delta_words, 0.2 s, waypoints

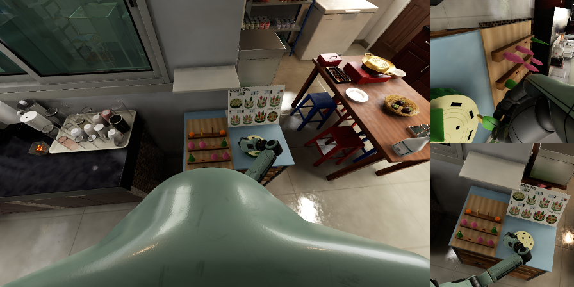R 215 840 506, 12 62 78, -95 29 -9, 7, tips 20 44 149, 31 70 150, 8 69 150, -13 50 73. Camera 952, 0 86 50, 100 0 0

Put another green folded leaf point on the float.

R right 0 tipaway 0 close 7t500506498i499497499m500498499r500500500
